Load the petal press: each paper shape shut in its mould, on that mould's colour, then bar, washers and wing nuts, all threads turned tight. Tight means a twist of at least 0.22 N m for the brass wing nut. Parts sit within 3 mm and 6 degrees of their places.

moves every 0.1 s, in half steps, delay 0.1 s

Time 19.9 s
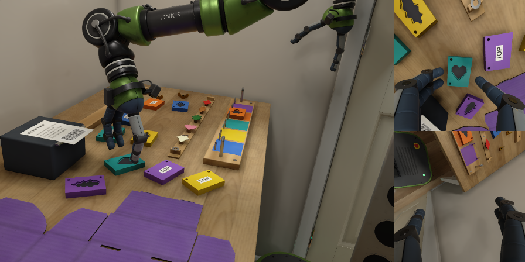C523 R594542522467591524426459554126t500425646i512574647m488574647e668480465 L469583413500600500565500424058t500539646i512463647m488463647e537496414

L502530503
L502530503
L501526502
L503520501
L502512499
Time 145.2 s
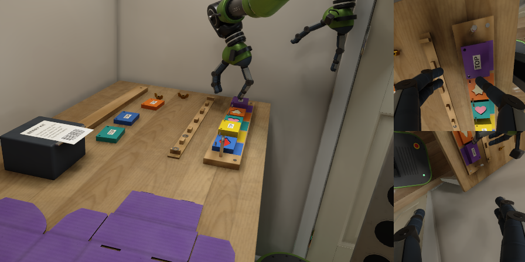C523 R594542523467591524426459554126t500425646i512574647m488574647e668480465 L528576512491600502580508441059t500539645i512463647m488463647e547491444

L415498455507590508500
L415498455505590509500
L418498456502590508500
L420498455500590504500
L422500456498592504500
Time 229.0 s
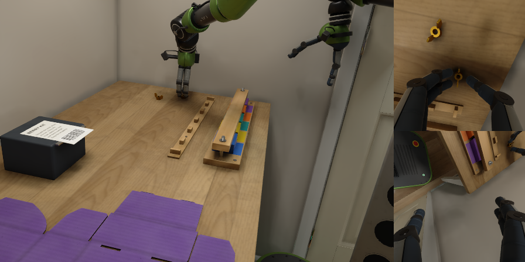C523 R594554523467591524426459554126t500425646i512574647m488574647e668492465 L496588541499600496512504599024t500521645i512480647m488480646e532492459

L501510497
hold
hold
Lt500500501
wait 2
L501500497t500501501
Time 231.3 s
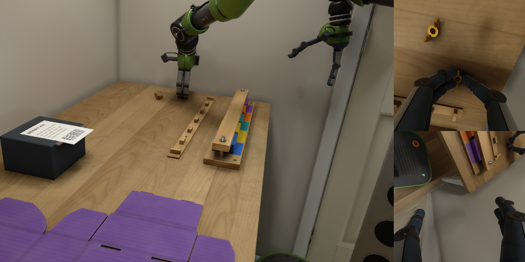C523 R595554523467591524426459554126t500425646i512574647m488574647e668492465 L496589541499600496512504599008t500513646i512488647m488487647e531491460

Li500504498
Lm500503499
Li500504499
Lm500504499
hold
hold
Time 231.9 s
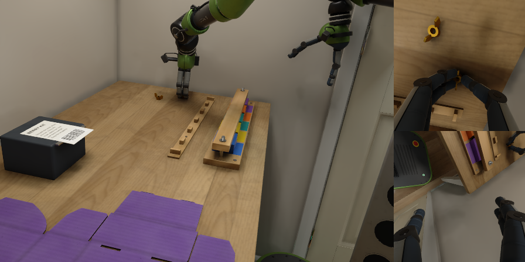C523 R595554523467591524426459554126t500425646i512574647m488574647e668492465 L496590541499600496512504599006t500511645i512488646m488487646e531491460

L502480499
L505458497
L520422495
L542394489
L578390482
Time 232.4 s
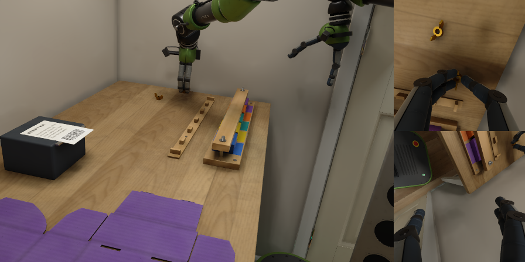C523 R594554523467591524426459554126t500425646i512574647m488574647e668492465 L498580540499600496512504599006t500511645i512488646m488487646e536496453

L613406475500498500500
L644438468
L661466465
L665486464499498498500
L659496466
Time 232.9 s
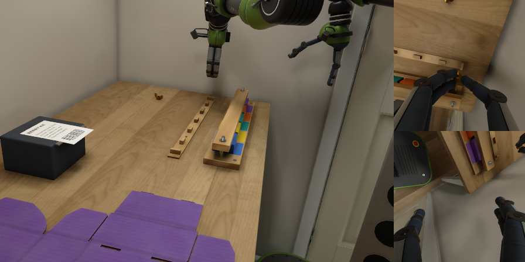C523 R595554523467591524426459554126t500425646i512574647m488574647e668492465 L525567535499600496511504599006t500511645i512488646m488487646e550505438

L632498472
L599500478
L559504486
L528508493
L510510497
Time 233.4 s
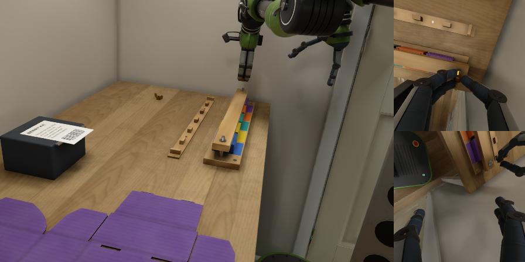C523 R595554522467591524426459554126t500425646i512574647m488574647e668492465 L544567531499600496510504599006t500511645i512488646m488487646e556508431

L502508499
hold
hold
L499500498500498500500
hold
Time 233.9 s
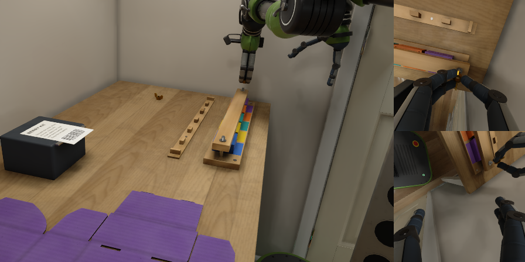C523 R595554523467591524426459554126t500425646i512574647m488574647e668492465 L545569531500600496510504599006t500511645i512488646m488487646e556508431

Lt500496499m500505498
hold
hold
L502500499
L500502500
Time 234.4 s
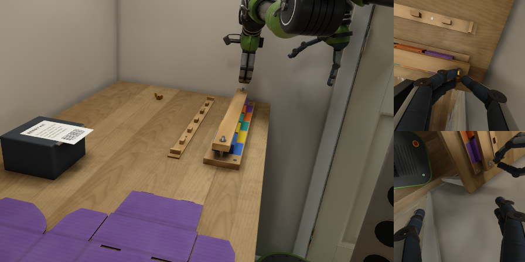C523 R595554523467591524426459554126t500425646i512574647m488574647e668492465 L545569531500600496510504599006t500512645i512489646m488488646e556508431

L498506501
L498510501
L499512498
L499512498
L501512497
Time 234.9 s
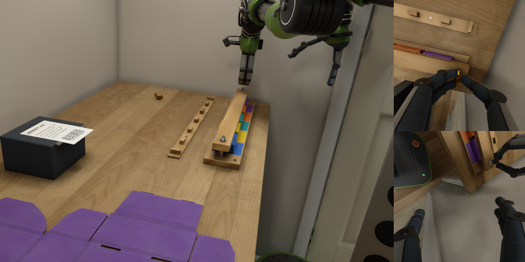C523 R595554523467591524426459554126t500425646i512574647m488574647e668492465 L544571532500600495510505599006t500512645i512489646m488488646e556507431

L501514497
L502514499
L502514499
L500512500
hold
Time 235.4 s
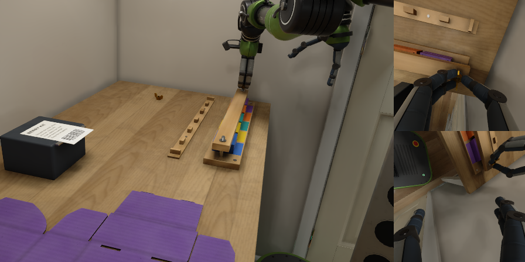C523 R595554523467591524426459554126t500425646i512574647m488574647e668492465 L544574532500600496510505599006t500512645i512489646m488488646e556507432

hold
hold
L501500497500520500500t500494498i500505498
L501500497500540500500t500490496i500508497m500508497
L501502497500564500500t500488495i500510496m500509496
L503502498500578500500m500508497
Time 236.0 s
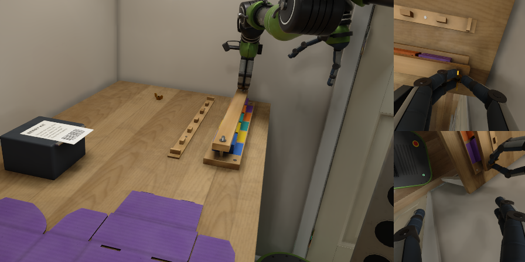C523 R595554523467591524426459554126t500425646i512574647m488574647e668492465 L545574531499600495522505597005t500511645i512489646m488489646e555507433

L502500499500574500500
L501500497502560499500t500491496i500507497m500506498
L501500497502538499500t500497499i500503499m500502499
L498500497t500501500i500499500m500499500
L497500495502506499500t500502500i500498500m500498500
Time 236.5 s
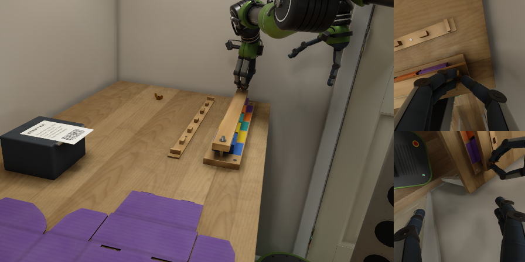C523 R595554523467591524426459554126t500425646i512574647m488574647e668492465 L545574531497600497560504580006t500512645i512488646m488489645e554506435

L495500491502502496500t500503500i500497500m500497500
L493498488502500496500t500504500i500496500m500496500
L492498486504500495500t500512499i500489500m500488500
L496498481t500512499m500491501
L502498476503500498500t500511499m500493501
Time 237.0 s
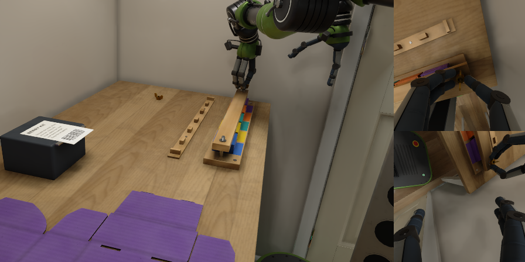C523 R595554523467591524426459554126t500425646i512574647m488574647e668492465 L544574530499600499561502579022t500521645i512482646m488481646e554507433

L508498470t500503500m500497501
L509498464t500499500
L500498461500498500500t500497501
L485498463m500499500
L467500473500496500500
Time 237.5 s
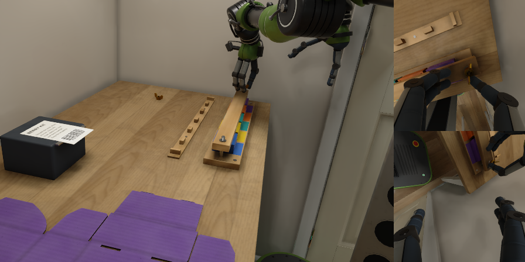C523 R595554523467591524426459554126t500425646i512574647m488574647e668492465 L544574524500600500561500579034t500528646i512476646m488477647e555508426

L456502489t500496499
L455502510500496500500t500494499
L457500530501494502500
L476500545t500497500
L494500548500494500500
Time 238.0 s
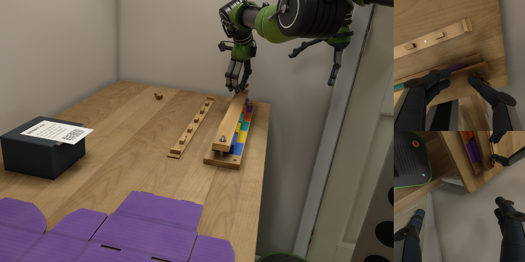C523 R595553522467591524426459554126t500425646i512574647m488574647e668492465 L537574523500600500559500581030t500523645i512476646m488476647e553508429

L517500541500494500500t500501500
L536500525500492500500t500503501
L547500505500492500500t500505501
L551498484500492500500t500506501
L544500464500492500500t500506501
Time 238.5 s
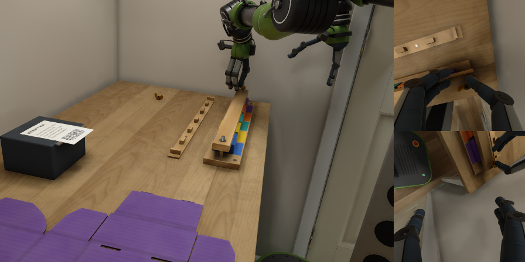C523 R594554523467591524426459554126t500425646i512574647m488574647e668492465 L541574530500600500555500583029t500523645i512476646m488476647e554507431

L530500452500494500500
L505502453500492500500
L484502458500492500500
L467502476500492500500t500497499
L456500493500492500500t500495499
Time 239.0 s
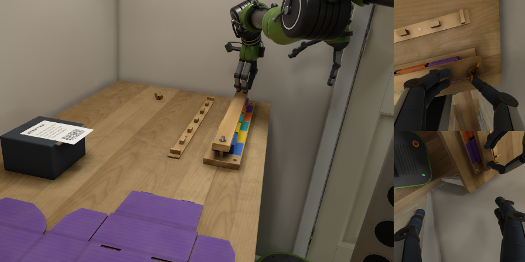C523 R595554522467591524426459554126t500425646i512574647m488574647e668492465 L544574522500600500551500586036t500530646i512476646m488476647e556509423

L455500515500492500500
L458500535501490502500t500496499
L478500546500488500500t500498500
L497500546500488500500
L523500538500488500500t500502501
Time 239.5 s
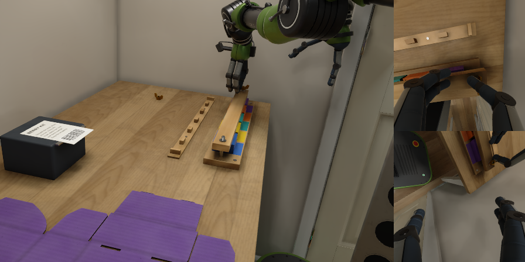C523 R595553522467591524426459554126t500425646i512574647m488574647e668492465 L537574525500600500546500589028t500521644i512476646m488476647e554508428

L541500522500490500500t500504501
L552498502501490502500t500505501
L552498481500490500500t500506501
L540500462500490500500t500504501
L523500453500490500500
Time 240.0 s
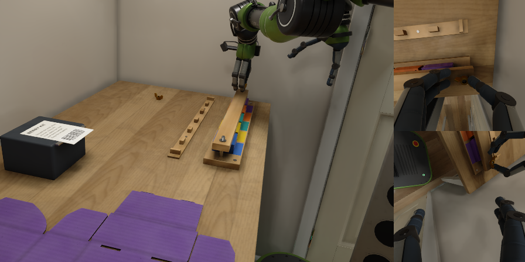C523 R594554523467591524426459554126t500425646i512574647m488574647e668492465 L544574528500600500539500592033t500527646i512476646m488476647e556508426

L499500456500490500500
L480500463500492500500t500498500
L462502479500492500500t500496499
L454500497500490500500t500494499
L451500520501490502500t500494499
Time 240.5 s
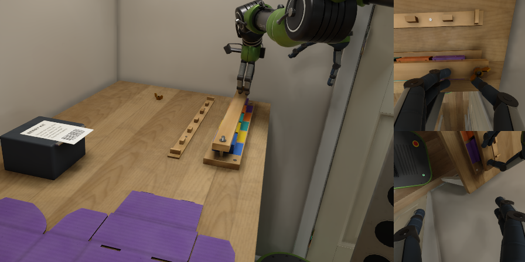C523 R595553522467591524426459554126t500425646i512574647m488574647e668492465 L544575520501600500533500594034t500528646i512476646m488476647e557509420

L460500538501488502500
L483500545500490500500
L505502544500490500500
L529500534500490500500t500503500
L546500519500490500500t500504501
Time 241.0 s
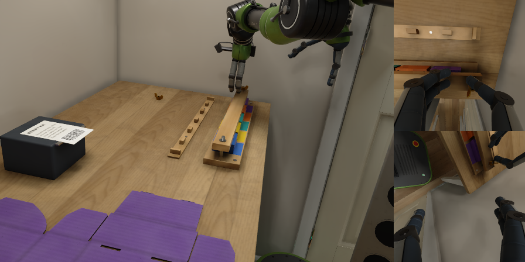C523 R594554522467591524426459554126t500425646i512574647m488574647e668492465 L539575527500600500527500596027t500521645i512476646m488476647e555508427

L552498497500492500500t500505501
L550500479500492500500t500504501
L536500462500494500500t500502500
L517500455500494500500
L493500457500494500500
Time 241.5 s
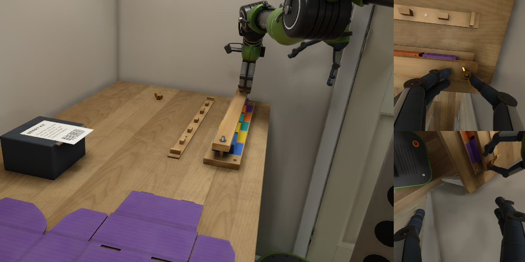C523 R595554523467591524426459554126t500425646i512574647m488574647e668492465 L547575525500600500521500598035t500528646i512476646m488476647e557509422

L474500464500494500500t500497499
L458500483500494500500t500495499
L449500500500494500500t500494499
L451500522t500495500
L464500538500494500500
